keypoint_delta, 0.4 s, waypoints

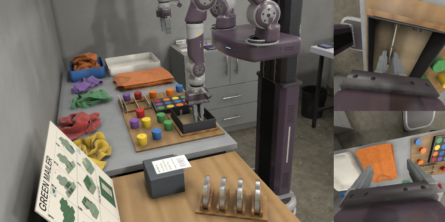R -30 315 1860, 0 100 0, 26 0 -97, 94. L 88 597 1259, 0 100 0, -96 0 -26, 16. Base. Camera 634, -3 40 91, 100 8 0

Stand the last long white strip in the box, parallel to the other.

R496502495499501500502501501 L501494500499500499499500499 B500500500
